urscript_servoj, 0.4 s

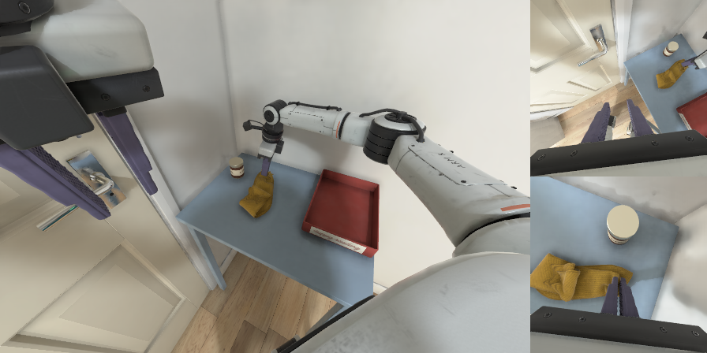R joints 84 33 -91 58 87 -74 -22, 641 -266 37, 16 6 -98, 74 -67 8, 5. L joints 133 19 -84 108 118 -101 110, 341 54 349, 29 10 -95, 34 -94 0, 40. Torso joints 305. Base. Head -25 42. Camera 146 -36 500, 67 -31 -67, -42 -91 0
servoj([1.4734, 0.5724, -1.5822, 1.0128, 1.5211, -1.2988, -0.3909]) # right
rq_move(244) # right
servoj([2.3259, 0.3403, -1.4690, 1.8858, 2.0646, -1.7702, 1.9252]) # left
rq_move(175) # left
set_torso([0.305])
set_base([0.000, 0.000, 0.0000])
set_head([-0.4372, 0.7321])

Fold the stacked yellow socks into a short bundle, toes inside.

servoj([1.5805, 0.6707, -1.6444, 1.4648, 1.3003, -1.3399, 0.0278]) # right
rq_move(255) # right
servoj([2.3246, 0.3408, -1.4701, 1.8896, 2.0630, -1.7680, 1.9275]) # left
set_torso([0.306])
set_base([0.000, 0.000, 0.0002])
